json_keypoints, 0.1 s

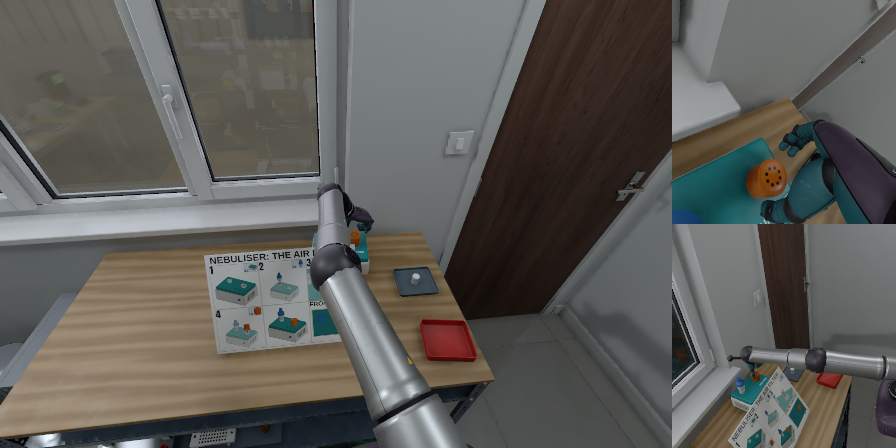R 797 -17 1003, 0 0 -100, 41 -91 0, 65, tips 15 5 125, 24 86 126, 6 85 125, -10 40 66, -22 39 59. Base. Camera 29 145 1693, 76 -9 -64, -11 -99 0
{"arm": {"points": [796.6, -16.7, 1123.5, 779.4, 22.0, 1003.4, 814.2, -56.0, 1003.6], "thumb": [15.2, 5.1, 124.7], "index": [23.7, 86.0, 125.5], "middle": [5.9, 85.1, 125.4], "ring": [-9.9, 39.9, 66.4], "little": [-21.7, 39.0, 59.3]}, "base": [0.0, 0.0, 0.000]}

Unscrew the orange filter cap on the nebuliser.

{"arm": {"points": [796.6, -17.8, 1099.6, 780.3, 17.9, 979.5, 813.1, -54.0, 979.7], "thumb": [15.2, 8.1, 124.7], "index": [23.7, 81.6, 125.5], "middle": [5.9, 80.2, 125.4], "ring": [-9.9, 39.9, 66.5], "little": [-21.6, 39.0, 59.2]}, "base": [-0.2, 0.0, 0.000]}
